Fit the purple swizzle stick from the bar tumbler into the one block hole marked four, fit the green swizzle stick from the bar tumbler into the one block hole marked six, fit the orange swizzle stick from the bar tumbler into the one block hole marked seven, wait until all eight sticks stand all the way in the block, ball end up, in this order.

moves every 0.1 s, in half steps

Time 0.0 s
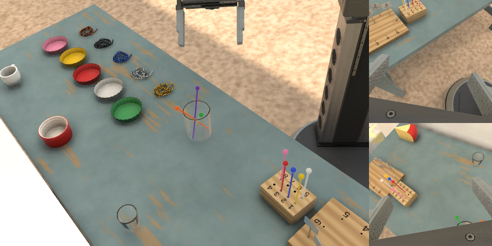C547 R498622411492565424401502512110e480590518 L629640390426568500512514598110e738613392

R500500500500500500497
R497514510503498500500
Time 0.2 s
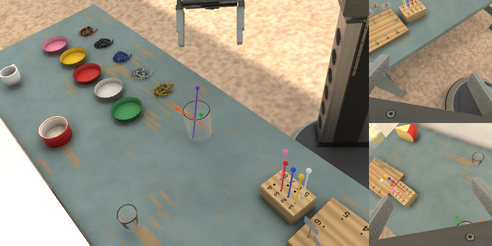C547 R498622411492565424401502512108e480590518 L629640390426568500512514598110e738613392

R492536527507496501469
R485562549513494503500
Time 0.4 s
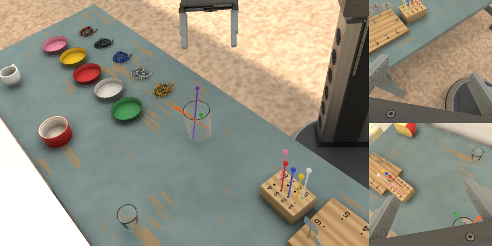C547 R497626414493567426401501510086e481590521 L629640390426568500512514598110e738613392

R480578568519492502460
R477588578523490503472
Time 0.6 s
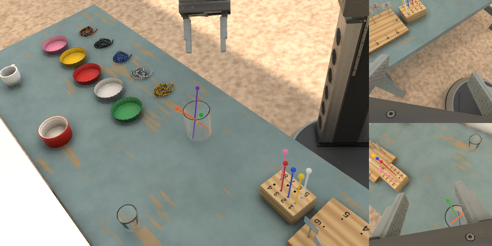C547 R494634421495572431400500507058e483589527 L629640390426568500512514598110e738613392

R476590583523488503475
R476594580526488503500
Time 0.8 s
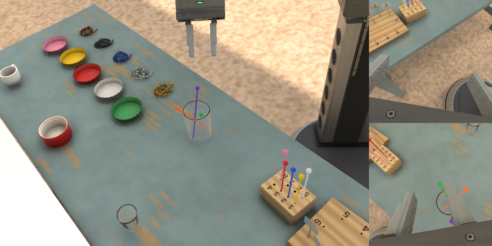C547 R492644429497577437400498503040e486589533 L629640390426568500512514598110e738613392

R475596577526488503500
R477602568526488503500
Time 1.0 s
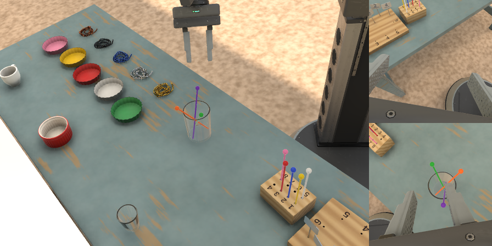C547 R490653437498583444400497498040e488589536 L629640390426568500512514598110e738613392

R477606558525488504500
R483596538520490503500
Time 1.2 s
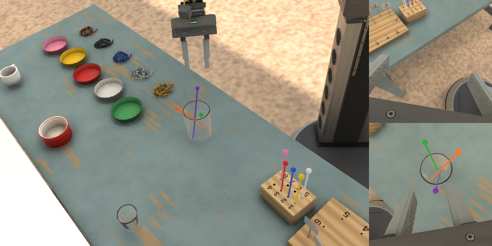C547 R487664442500587451400496494040e488589537 L629640390426568500512514598110e738613392

R490574515513494503500e483520476
R497546500507498501500
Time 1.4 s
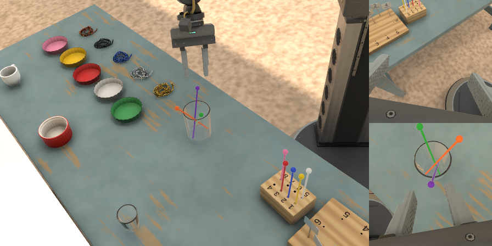C547 R487671443500589454400496492040e487591535 L629640390426568500512514598110e738613392

hold
hold
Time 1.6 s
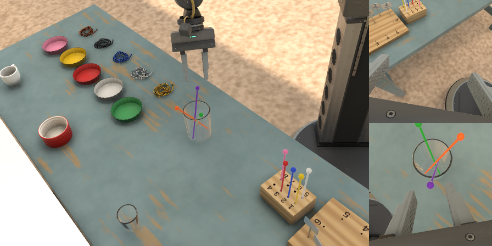C547 R487672443500589454400496492040e486592533 L629640390426568500512514598110e738613392

hold
hold
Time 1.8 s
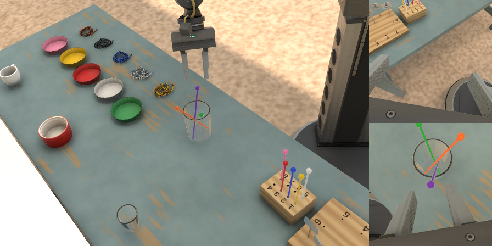C547 R487672443500589454400496492040e486592533 L629640390426568500512514598110e738613392

R499510494500500500493
R499522489500500500488
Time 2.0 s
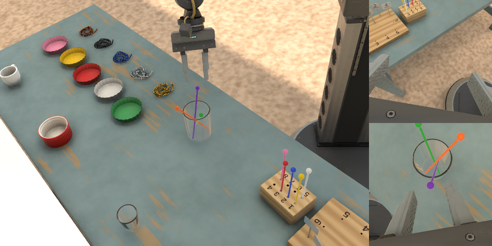C547 R487673442500589454400496492040e485592533 L629640390426568500512514598110e738613392

R498528486
R498526486
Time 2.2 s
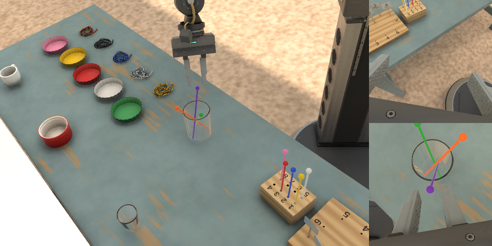C547 R486676441500589454400496492028e484594531 L629640390426568500512514598110e738613392

R500522490
R502514491
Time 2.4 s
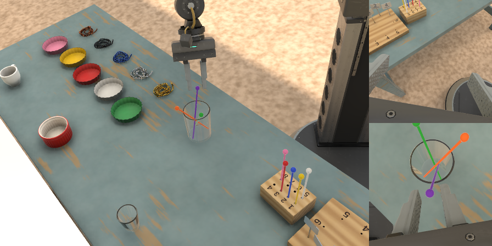C547 R486678440500589454400496492028e483595529 L629640390426568500512514598110e738613392

hold
R500502500
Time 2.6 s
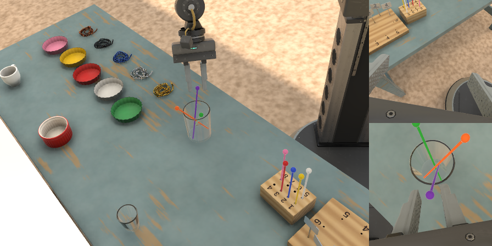C547 R486679439500589454400496492028e483595529 L629640390426568500512514598110e738613392

hold
R500500500500500500472
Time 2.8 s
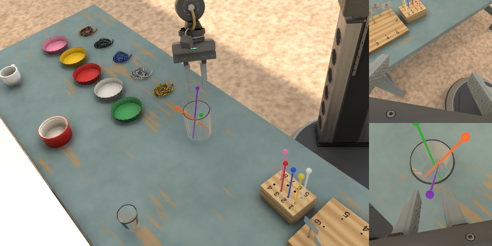C547 R486679439500589454400496492028e483595529 L629640390426568500512514598110e738613392

hold
hold
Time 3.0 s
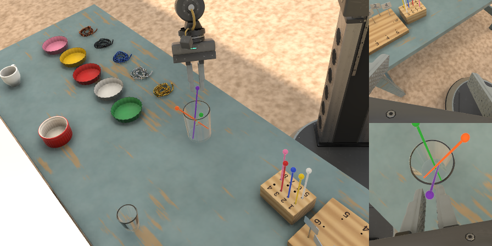C547 R486679439500589454400496492011e483595529 L629640390426568500512514598110e738613392

hold
R502500501
hold
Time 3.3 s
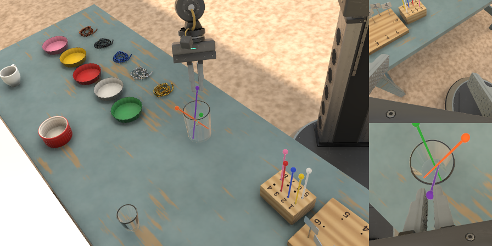C547 R486679439500589454400496492010e483595529 L629640390426568500512514598110e738613392

hold
hold
R503484510
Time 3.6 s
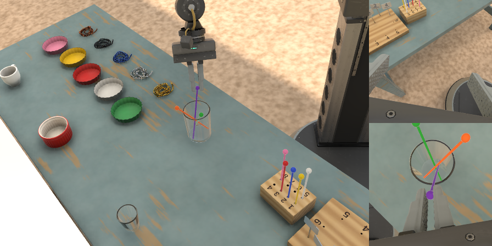C547 R487679439500589454400496492010e483595529 L629640390426568500512514598110e738613392

R506466518
R509444530
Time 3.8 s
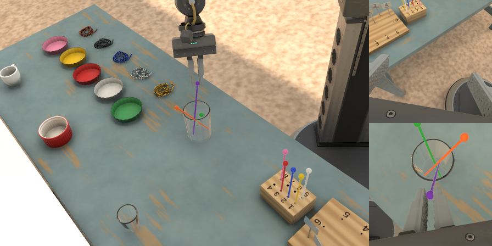C547 R487675441500589454400496492010e484594531 L629640390426568500512514598110e738613392

R514430537
R517416546e542468560
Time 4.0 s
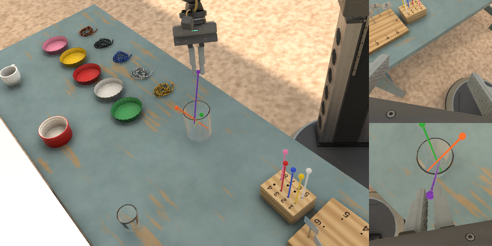C547 R489667445500589454400496492010e487590536 L629640390426568500512514598110e738613392

R521412544500502500500e545462556
R540422514504508495500
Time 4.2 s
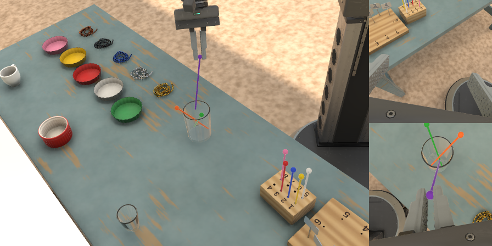C547 R491658450499589454400496494010e492587542 L629640390426568500512514598110e738613392

R558440474509514492500
R567466433514522488500
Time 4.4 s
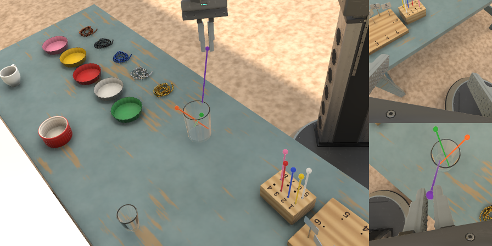C547 R497652446499590457400499499010e491582539 L629640391426568500512514598110e738613392

R565486411518524486500
R550500420514520488500
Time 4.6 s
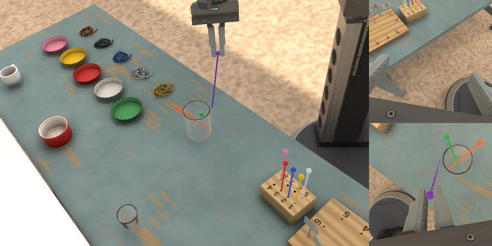C547 R503652437500593464400503507010e485581524 L629640390426568500512514598110e738613392

R534502443509516492500
R524500460505512494500
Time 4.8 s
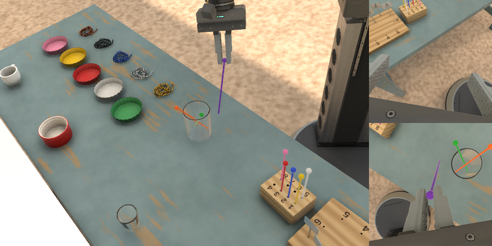C547 R506652432501594466401505513010e480583513 L629641390426568500512513598110e738613392

R523498464504510495500
R522500462504510495500e484522426
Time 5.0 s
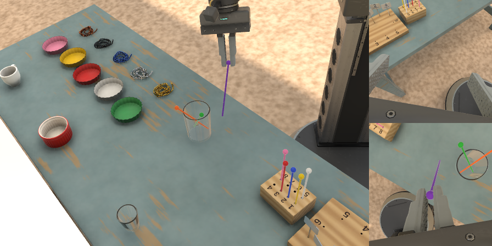C547 R508652429501594467402507516010e478586505 L629640391426568500512514598110e738613392

R520504458507512495500e495490432
R519504456508512493500e507458439
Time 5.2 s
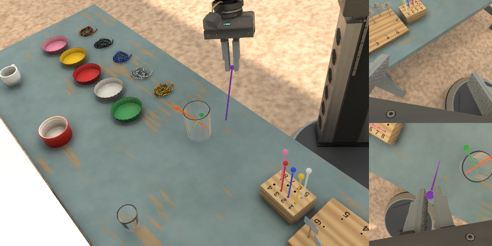C547 R510652425502595470403508521010e477586499 L629640390426568500512514598110e738613392

R522502456508512493500e516438441
R525502456505512494500
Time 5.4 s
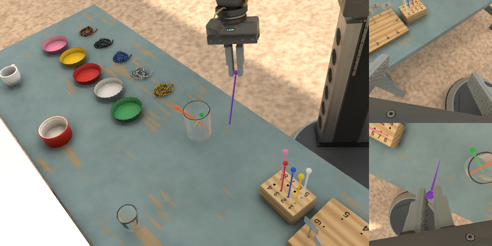C547 R512653420503596472404510525010e478580492 L629640390426568500512514598110e738613392

R524502453505512494500
R527506433509516492500
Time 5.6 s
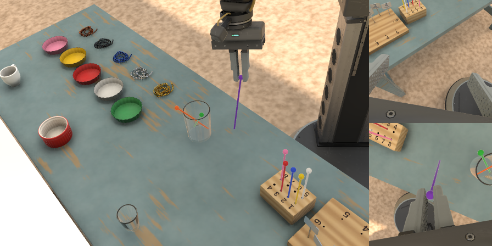C547 R515653416503597474405511530010e481574486 L629640390426568500512514598110e738613392

R535510410513524487500
R541516392517528485500
